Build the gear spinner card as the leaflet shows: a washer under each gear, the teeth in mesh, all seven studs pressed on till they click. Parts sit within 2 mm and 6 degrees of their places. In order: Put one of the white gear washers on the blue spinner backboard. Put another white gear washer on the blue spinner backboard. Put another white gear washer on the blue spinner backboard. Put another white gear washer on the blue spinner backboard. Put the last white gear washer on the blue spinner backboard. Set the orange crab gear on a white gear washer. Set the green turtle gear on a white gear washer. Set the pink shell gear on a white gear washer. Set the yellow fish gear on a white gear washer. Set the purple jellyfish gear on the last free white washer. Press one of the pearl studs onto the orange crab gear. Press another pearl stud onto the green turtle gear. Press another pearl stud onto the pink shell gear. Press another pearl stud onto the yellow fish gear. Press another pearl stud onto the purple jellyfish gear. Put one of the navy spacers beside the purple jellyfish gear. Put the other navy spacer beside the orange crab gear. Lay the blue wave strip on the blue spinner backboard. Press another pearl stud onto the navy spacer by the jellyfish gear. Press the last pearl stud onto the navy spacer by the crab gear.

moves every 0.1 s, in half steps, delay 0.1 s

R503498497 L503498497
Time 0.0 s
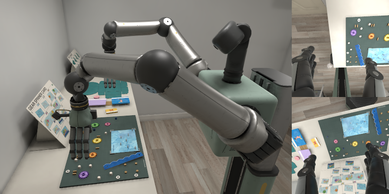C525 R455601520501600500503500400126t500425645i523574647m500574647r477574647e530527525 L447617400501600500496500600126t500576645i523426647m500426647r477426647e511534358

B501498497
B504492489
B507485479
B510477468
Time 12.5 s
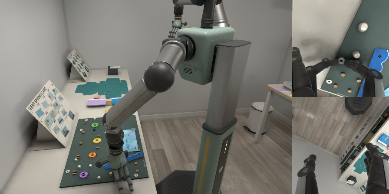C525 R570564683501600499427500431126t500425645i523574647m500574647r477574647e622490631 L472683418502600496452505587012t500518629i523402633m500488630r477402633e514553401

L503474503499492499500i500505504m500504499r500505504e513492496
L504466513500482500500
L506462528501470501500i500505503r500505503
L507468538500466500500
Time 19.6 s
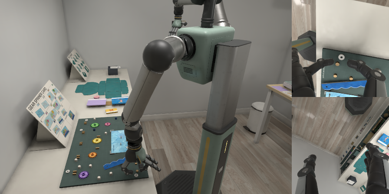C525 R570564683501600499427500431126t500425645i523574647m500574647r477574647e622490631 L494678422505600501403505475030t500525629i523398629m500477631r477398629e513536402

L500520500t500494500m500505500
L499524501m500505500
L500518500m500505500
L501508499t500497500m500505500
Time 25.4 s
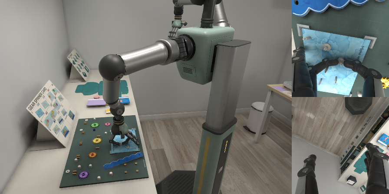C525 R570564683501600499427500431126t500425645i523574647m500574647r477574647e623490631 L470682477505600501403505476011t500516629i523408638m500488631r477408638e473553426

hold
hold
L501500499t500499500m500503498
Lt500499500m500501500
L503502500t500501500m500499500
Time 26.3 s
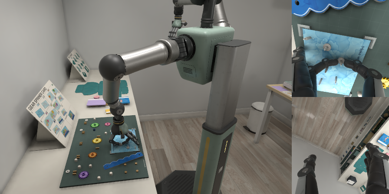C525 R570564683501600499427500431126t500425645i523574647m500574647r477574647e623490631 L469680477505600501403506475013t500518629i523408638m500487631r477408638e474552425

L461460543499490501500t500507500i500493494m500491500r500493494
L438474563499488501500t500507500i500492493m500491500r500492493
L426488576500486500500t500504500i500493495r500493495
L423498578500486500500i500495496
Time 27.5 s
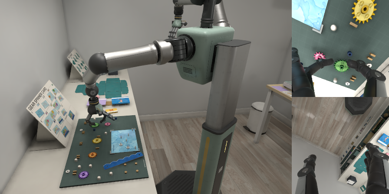C525 R570564684501600499427500431126t500425645i523574647m500574647r477574647e623490631 L424674522505600503415506448031t500525629i523398629m500477631r477397629e452562469

L423498578500486500500
L430504571500488503500e500518623
L440510559500488503500
L457514541500492503500
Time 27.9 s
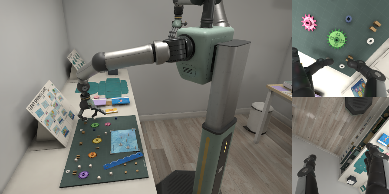C525 R570564684501600500427500431126t500425645i523574647m500574647r477574647e623490630 L407675538505600503420506440031t500525629i523398629m500477631r477397629e452566494

L478520523500494503500
L490512507
hold
hold
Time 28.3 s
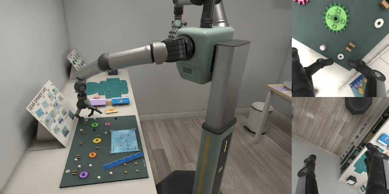C525 R570564684501600499427500431126t500425645i523574647m500574647r477574647e623490630 L403678543504600503423505437031t500525629i523398629m500477631r477397629e454570503

hold
hold
hold
hold
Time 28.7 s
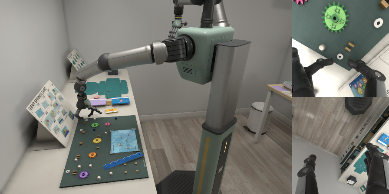C525 R570564684501600499427500431126t500425645i523574647m500574647r477574647e623490630 L402678543504600503423505437031t500525629i523398629m500477631r477397629e454570502

hold
L506496497
hold
hold
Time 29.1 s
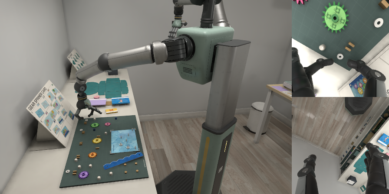C525 R570564684501600499427500431126t500425645i523574647m500574647r477574647e623490630 L403678543504600503422505437031t500525629i523398629m500477631r477397629e454569502

hold
L504510499t500496500m500504500
L504520499t500494500m500506500
L504522499
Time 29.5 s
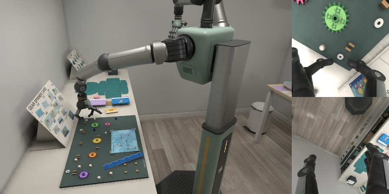C525 R570564684501600499427500431126t500425645i523574647m500574647r477574647e623490631 L403680543504600503423505437028t500523629i523398629m500478631r477397629e455571503

L503516500m500506500
L504508499t500498500m500506500
Lt500498500m500506500
L504498499t500497499m500506499
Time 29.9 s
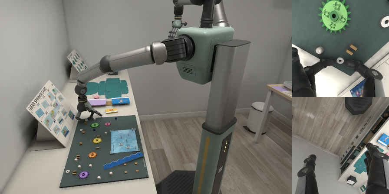C525 R570564684501600499427500431126t500425645i523574647m500574647r477574647e623490631 L403683543504600503423505437016t500519629i523398629m500486631r477397629e455573505

Lt500496499m500506499
Lt500498500m500501500
Lt500499499i500502501m500503498r500501501
Li500506505r500503503
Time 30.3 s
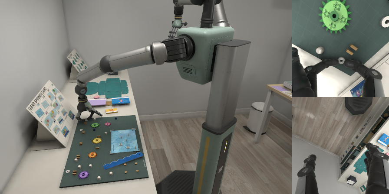C525 R570564684501600499427500431126t500425645i523574647m500574647r477574647e623490631 L403683543504600503423505437012t500518630i523398629m500488631r477397629e456573505

Lr500505504
L503496497i500504504
L504484496i500506504r500503503
L510468493500502500500t500498499i500504503m500504498r500505504
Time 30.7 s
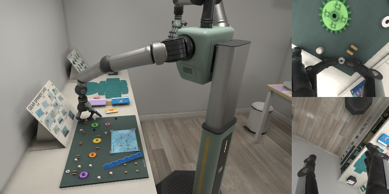C525 R570564684501600499427500431126t500425645i523574647m500574647r477574647e623490630 L403682543504600503423505437012t500518629i523403634m500489631r477402633e455572504

L527458479500504500500
L549456461499508499500i500502501r500502502
L567468446501510499500
L583486436501510499500
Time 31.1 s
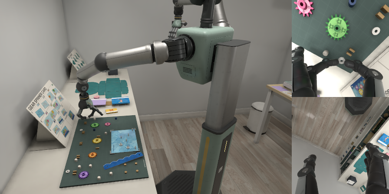C525 R570564684501600499427500431126t500425645i523574647m500574647r477574647e623490630 L410674538504600503420505440012t500518629i523408637m500489630r477406636e451564484

L590496431501512499500r500499499
L590498434501512499500
L591498433499512499500e516486418
L591498433499512499500m500503499r500501501e519482423
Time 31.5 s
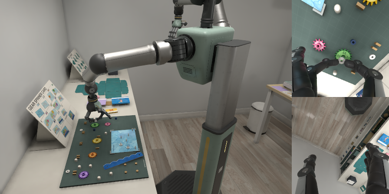C525 R570564683501600499427500431126t500425645i523574647m500574647r477574647e623490631 L429673523504600503415505447012t500518629i523409638m500489630r477405636e454561462

L591498433501512499500e523486425
L591500430501510499500e528490426
L588498430499510499500t500497499m500504498r500499499e529490433
L590498431499512499500e531488438
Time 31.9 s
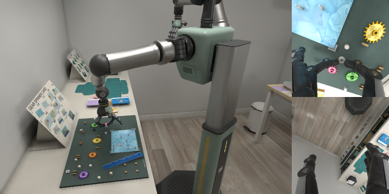C525 R570564683501600499427500431126t500425645i523574647m500574647r477574647e623490631 L448674508504600502411505455011t500518629i523409638m500490630r477406636e460558445

L587498434501512499500
L587500434501512499500
L580502438500510500500
L569502447500508500500
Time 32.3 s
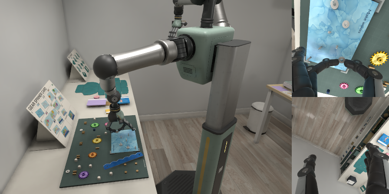C525 R570564683501600499427500431126t500425645i523574647m500574647r477574647e623490631 L467674493504600502407505463011t500518629i523409638m500490630r477407638e468555432

L553504460499506499500
L535506473499504499500
L518506487
L507504496
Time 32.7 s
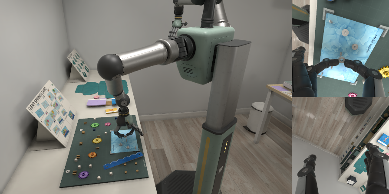C525 R570564683501600499427500431126t500425645i523574647m500574647r477574647e623490631 L477675486505600501406505467011t500518629i523409638m500490630r477408638e471554428

hold
L501500499
hold
hold
hold
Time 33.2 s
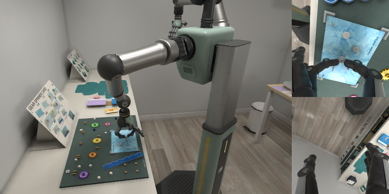C525 R570564683501600499427500431126t500425645i523574647m500574647r477574647e623490631 L477675486505600501406505467011t500518629i523409638m500490630r477408638e471554428

L501502501
L501504501
L503508500
L503510500
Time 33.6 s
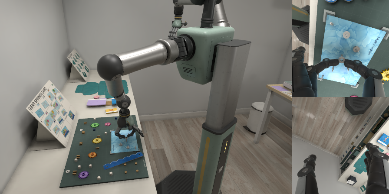C525 R570564684501600499427500431126t500425645i523574647m500574647r477574647e623490631 L477677486505600501406505467011t500518629i523409638m500490630r477408638e470554429

L501510499
L501510499
L503510500
L503510500
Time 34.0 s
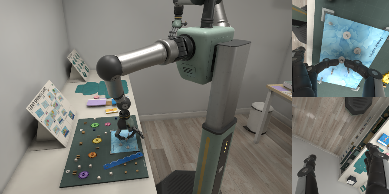C525 R570564683501600499427500431126t500425645i523574647m500574647r477574647e623490631 L477679486505600501406505467011t500518629i523409638m500490630r477408638e469555430

L501510499
L501510499
L503508500
hold
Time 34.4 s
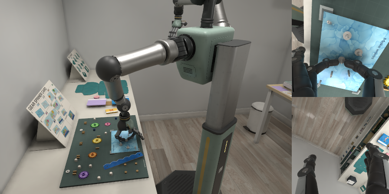C525 R570564683501600499427500431126t500425645i523574647m500574647r477574647e623490631 L477682486505600501406505467011t500518629i523409638m500490630r477408638e469556432

hold
hold
Lt500499499m500502499r500498499
L501500499t500499500m500501500r500499500
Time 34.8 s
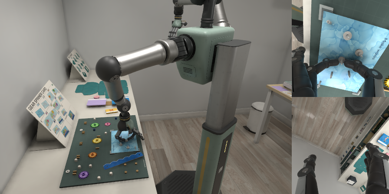C525 R570564683501600499427500431126t500425645i523574647m500574647r477574647e623490631 L477682486505600501406505467011t500518629i523409638m500490630r477407637e469556432

Lt500501500m500499500
L501498499
L500484500501502501500t500502500m500498500
L494470503t500504500i500495497m500493500r500495496
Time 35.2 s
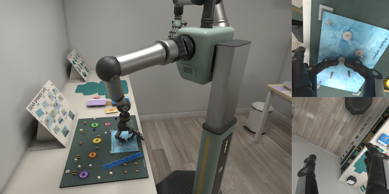C525 R570564684501600499427500431126t500425645i523574647m500574647r477574647e623490631 L477681486505600502406505467013t500519629i523409638m500489631r477408638e469556431

L473464510500506500500t500507500i500492494m500490500
L446462520500510500500t500507500i500492494m500490500r500492494
L421476529500512500500t500504500i500494495r500493494
L404490535500512500500t500501500i500496497r500493494
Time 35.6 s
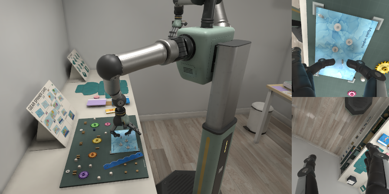C525 R570564683501600499427500431126t500425645i523574647m500574647r477574647e623490631 L466674490505600502404505474029t500525629i523400631m500478631r477402633e469555431

L400498536500512500500i500497498
L396498538499514501500e462508555
L400498536499514501500
L399496538499512501500
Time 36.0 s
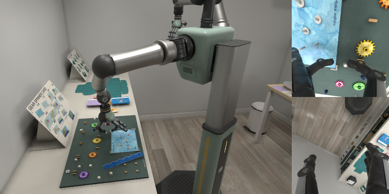C525 R569564684501600499427500431126t500425645i523574647m500574647r477574647e623490631 L443674498505600501402505483030t500525629i523398630m500477631r477398630e461557442

L401498535500512500500i500499499
L397498536500514500500
L401498535499514501500
L401500538500512503500
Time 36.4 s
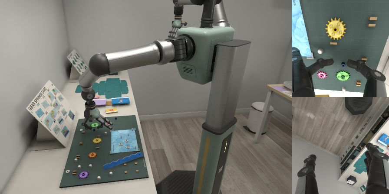C525 R570564683501600500427500431126t500425645i523574647m500574647r477574647e623490631 L421674506506600501400506493030t500525629i523399630m500477631r477398629e455560458

L411504533500510503500
L422510528499510501500
L446516517499508501500
L470518510500506503500
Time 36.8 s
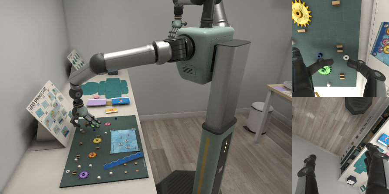C525 R569564684501600499427500431126t500425645i523574647m500574647r477574647e623490631 L404676512506600500400506500030t500525629i523399630m500477631r477398629e452564475

L489512503
L499504499
hold
hold
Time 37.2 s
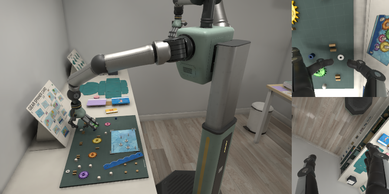C525 R570564683501600500427500431126t500425645i523574647m500574647r477574647e623490631 L402678513505600500400505502030t500525629i523399630m500477631r477398629e452566478

L503508503t500498500m500502500
L503518503t500495500m500505500
L504520501m500505500
L503516500t500496500m500505500
